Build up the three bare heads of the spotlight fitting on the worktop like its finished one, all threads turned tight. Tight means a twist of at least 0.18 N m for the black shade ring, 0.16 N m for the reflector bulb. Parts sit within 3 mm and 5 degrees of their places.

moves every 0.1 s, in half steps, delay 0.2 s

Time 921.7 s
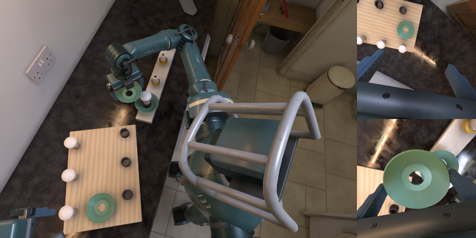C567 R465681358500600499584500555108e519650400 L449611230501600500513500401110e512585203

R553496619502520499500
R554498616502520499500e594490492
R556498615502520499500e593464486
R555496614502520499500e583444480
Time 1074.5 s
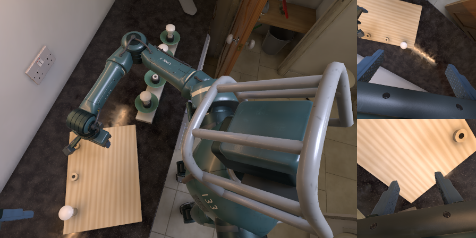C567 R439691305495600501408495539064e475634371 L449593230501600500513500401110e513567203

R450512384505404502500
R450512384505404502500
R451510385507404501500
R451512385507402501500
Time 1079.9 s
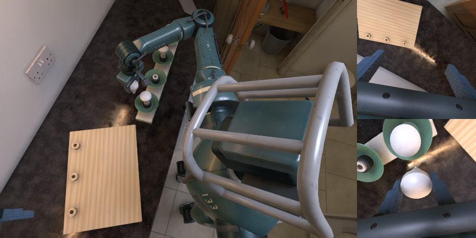C567 R468684366493600504450500414049e536635402 L449593230501600500513500401110e512567203

R561502592502508499500
R545512566501506497500e559510484
R527518538
R510514515502502499500
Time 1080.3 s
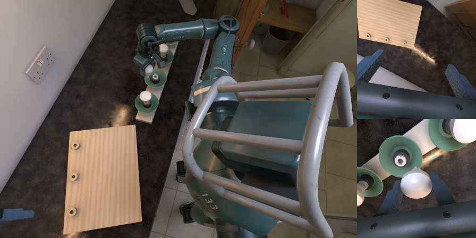C567 R480684384493600504445500417049e559637399 L449593230501600500513500401110e512567203

hold
hold
hold
R510504493
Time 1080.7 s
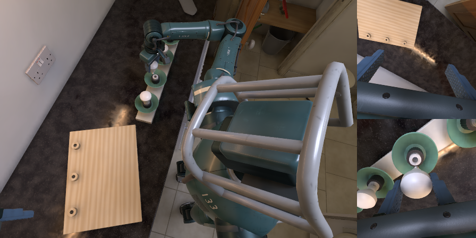C567 R485687391494600505442500418049e563638398 L449593230501600500513500401110e512567203

R519508485
R516510487
R508510493
R502512499
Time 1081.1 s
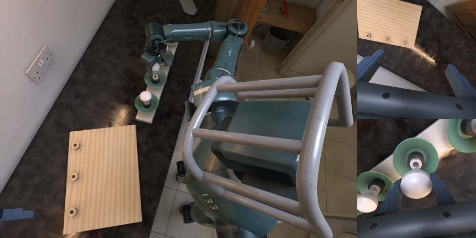C567 R488688389494600505442500418049e565638397 L449593230501600500513500401110e512567203

R500512500
R500514500
R500516500
R498516501
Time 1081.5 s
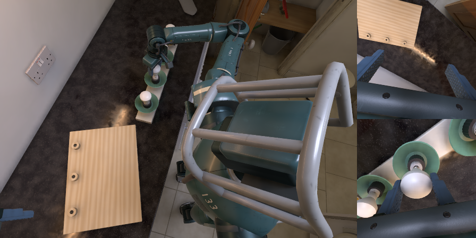C567 R488691389494600505442500418049e566638397 L449593230501600500513500401110e512567203

R500512500
R500508500
hold
hold
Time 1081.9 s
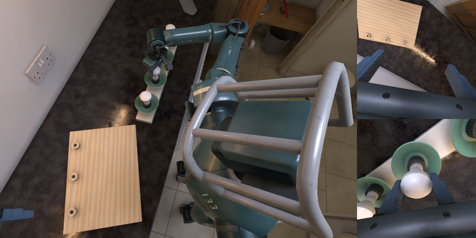C567 R488694389494600505442500418049e566638397 L449593230501600500513500401110e512567203

hold
R502502499500500500511
hold
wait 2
R499500498498496496500
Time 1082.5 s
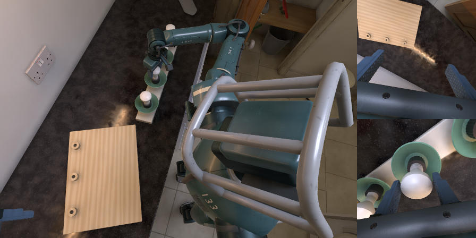C567 R488694389493600505442500418060e566637397 L449593230501600500513500401110e512567203

R499498498493490492500
R500498500493488490500
R502498499495490491500
R502498499497492495486
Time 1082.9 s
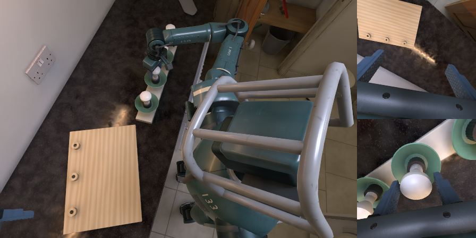C567 R488694389496600503445500416060e565637397 L449593230501600500513500401110e512567203

hold
hold
hold
R499500498500526500500e496508500
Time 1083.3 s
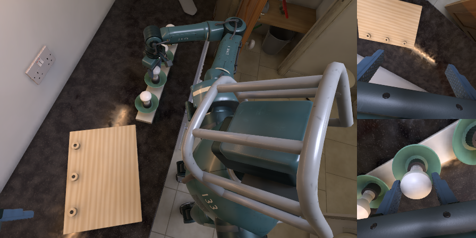C567 R488694389500600500450500413054e563637398 L449593230501600500513500401110e512567203

R499500498498570501500
R499500498499600503500e500506500
R499500498499610503500
R500500500499612503500e502508499
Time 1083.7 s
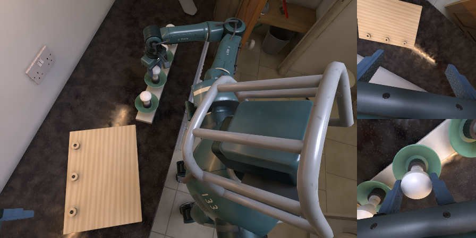C567 R488694389500600500432500427048e563637398 L449593230501600500513500401110e512567203

R500500500500614504500
R500502500500614504500
R500502500500614504500e502504499
R500500500500612504500
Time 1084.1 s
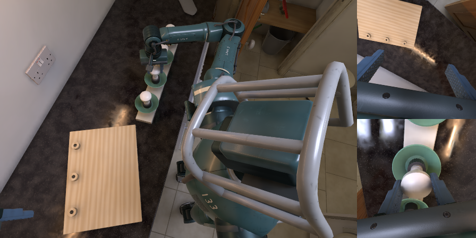C567 R488694389501600500400501500048e563638398 L449593230501600500513500401110e512567203

R500500500500614504500e504508498
R500500500500614504500
R502500499502612504500e506506499
R502500499502614504500
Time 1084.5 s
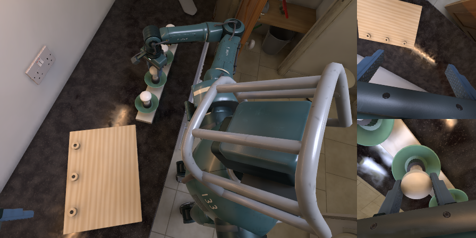C567 R488694389501600500433501574048e563639398 L449593230501600500513500401110e512568203

R502500499502614504500e504508498
R502500499502612504500
R502500499502612504500
R502500499501612502500e500506500
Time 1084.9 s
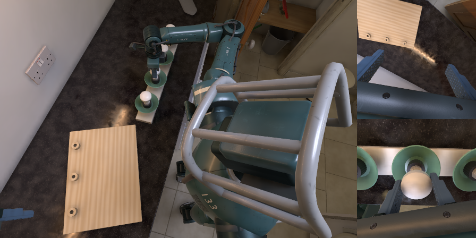C567 R488694389500600500499500600048e563640398 L449593230501600500513500401110e512567203

R501500497499612503500
R501500497499614503500
R501500497499614503500e500502500
R501500497499614503500
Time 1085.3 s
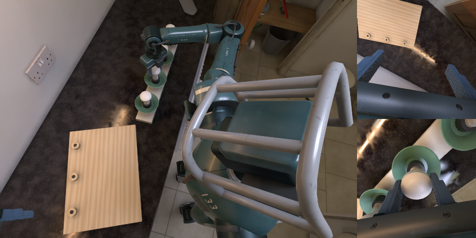C567 R488694389500600500579500561048e563640398 L449593230501600500513500401110e512567203

R501500497500612504500e504508498
R501500497500602504500
R501500497500586504500e501510497
R501500497499558503500
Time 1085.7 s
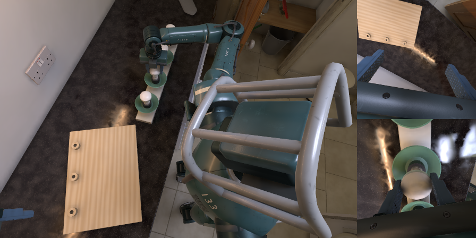C567 R488694389501600500599499483048e563641398 L449593230501600500513500401110e512568204

R499500498499526503500
hold
hold
R501500497500498500512
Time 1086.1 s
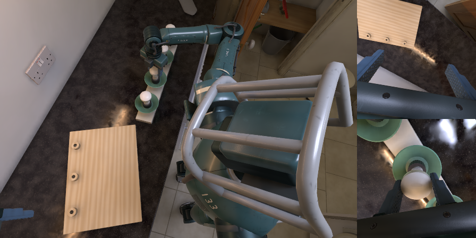C567 R488694389501600500582500443048e563642398 L449593230501600500513500401110e512567203

hold
hold
R498500501501500502500
R498500501501492502500
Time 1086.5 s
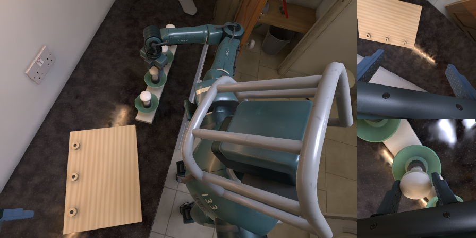C567 R488694389501600500582499442058e563642398 L449593230501600500513500401110e512567203

R500500500500454500500
R500498500501414497500e503498501
R500498500501394497500
R500500500501390497500e500498500
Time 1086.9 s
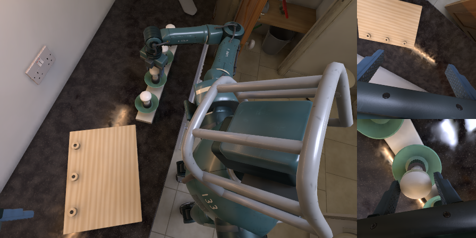C567 R488694389500600500585500448060e563641398 L449593230501600500513500401110e512567203

R500502500500390496500
R500500500500390496500e498498501
R500500500499390498500
R500500500499388498500e502502499
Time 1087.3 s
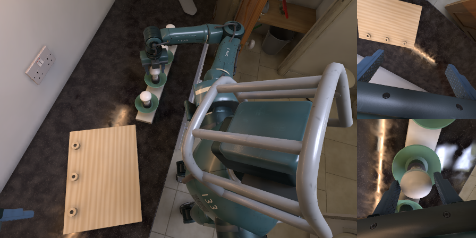C567 R488694389500600500595500531060e563640398 L449593230501600500513500401110e512568203

R500500500501390497500
R498500501501388497500
R500500500501388497500e500496500
R500500500499388498500
